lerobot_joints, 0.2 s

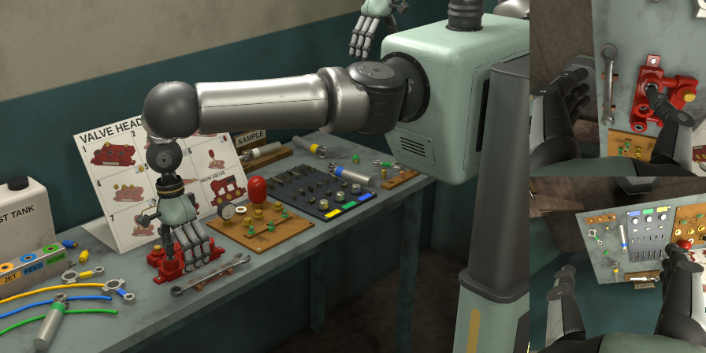R joints 151 36 -132 110 -74 43 62, 476 -240 396, 0 0 -100, 0 100 0, 126, tips 0 -75 145, 23 74 147, 0 74 147, -23 74 147. L joints 102 68 -124 101 -75 5 -56, 418 445 69, -16 0 -99, 99 5 -16, 84, tips 0 52 145, 23 -50 147, 0 -50 147, -23 -51 147. Torso joints 785. Base. Camera -693 1105 873, 70 -57 -43, -64 -77 -3
{"right_j1.pos": 151.2, "right_j2.pos": 35.5, "right_j3.pos": -132.4, "right_j4.pos": 109.9, "right_j5.pos": -74.5, "right_j6.pos": 43.4, "right_j7.pos": 61.9, "right_grip.pos": 100, "right_thumb_x.pos": 0.0, "right_thumb_y.pos": -75.3, "right_thumb_z.pos": 145.1, "right_index_x.pos": 23.0, "right_index_y.pos": 73.7, "right_index_z.pos": 146.7, "right_middle_x.pos": 0.0, "right_middle_y.pos": 73.7, "right_middle_z.pos": 146.7, "right_ring_x.pos": -23.0, "right_ring_y.pos": 73.7, "right_ring_z.pos": 146.7, "left_j1.pos": 102.4, "left_j2.pos": 68.0, "left_j3.pos": -124.0, "left_j4.pos": 101.3, "left_j5.pos": -74.7, "left_j6.pos": 5.0, "left_j7.pos": -55.5, "left_grip.pos": 67, "left_thumb_x.pos": 0.0, "left_thumb_y.pos": 51.9, "left_thumb_z.pos": 145.2, "left_index_x.pos": 23.0, "left_index_y.pos": -49.8, "left_index_z.pos": 146.9, "left_middle_x.pos": 0.0, "left_middle_y.pos": -50.3, "left_middle_z.pos": 146.6, "left_ring_x.pos": -23.0, "left_ring_y.pos": -50.6, "left_ring_z.pos": 146.7, "t1.pos": 784.8, "forward.pos": 0.0, "left.pos": 0.0, "turn_left.pos": 0.0}

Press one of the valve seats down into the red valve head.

{"right_j1.pos": 151.2, "right_j2.pos": 35.5, "right_j3.pos": -132.4, "right_j4.pos": 109.9, "right_j5.pos": -74.5, "right_j6.pos": 43.3, "right_j7.pos": 61.9, "right_grip.pos": 100, "right_thumb_x.pos": 0.0, "right_thumb_y.pos": -75.3, "right_thumb_z.pos": 145.1, "right_index_x.pos": 23.0, "right_index_y.pos": 73.6, "right_index_z.pos": 146.8, "right_middle_x.pos": 0.0, "right_middle_y.pos": 73.6, "right_middle_z.pos": 146.8, "right_ring_x.pos": -23.0, "right_ring_y.pos": 73.6, "right_ring_z.pos": 146.8, "left_j1.pos": 101.0, "left_j2.pos": 67.5, "left_j3.pos": -124.1, "left_j4.pos": 100.5, "left_j5.pos": -73.2, "left_j6.pos": 4.6, "left_j7.pos": -55.7, "left_grip.pos": 67, "left_thumb_x.pos": 0.0, "left_thumb_y.pos": 51.6, "left_thumb_z.pos": 145.0, "left_index_x.pos": 23.0, "left_index_y.pos": -50.2, "left_index_z.pos": 146.9, "left_middle_x.pos": 0.0, "left_middle_y.pos": -50.1, "left_middle_z.pos": 146.7, "left_ring_x.pos": -23.0, "left_ring_y.pos": -50.1, "left_ring_z.pos": 146.9, "t1.pos": 784.8, "forward.pos": 0.0, "left.pos": 0.0, "turn_left.pos": 0.0}
